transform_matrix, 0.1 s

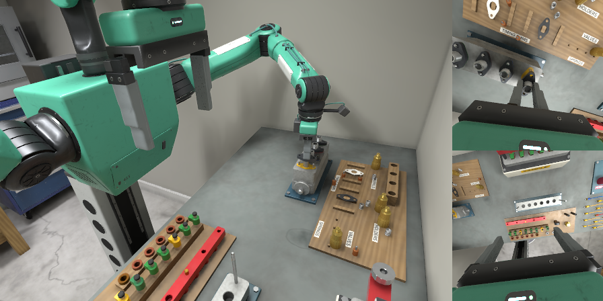R 465 -187 475, 0 0 -100, 0 -100 0, 110. L 521 307 156, 0 0 -100, 16 -99 0, 21. Base. Camera 674 -411 592, -47 73 -50, 87 49 -9
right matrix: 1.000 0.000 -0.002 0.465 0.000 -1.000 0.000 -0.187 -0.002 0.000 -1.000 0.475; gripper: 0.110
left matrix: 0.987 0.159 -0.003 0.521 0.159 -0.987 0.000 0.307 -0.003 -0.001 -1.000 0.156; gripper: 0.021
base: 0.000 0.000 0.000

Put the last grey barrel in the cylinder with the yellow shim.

right matrix: 1.000 0.000 -0.001 0.464 0.000 -1.000 0.001 -0.187 -0.001 -0.001 -1.000 0.475
left matrix: 0.987 0.159 -0.004 0.520 0.159 -0.987 0.000 0.307 -0.004 -0.001 -1.000 0.145; gripper: 0.011
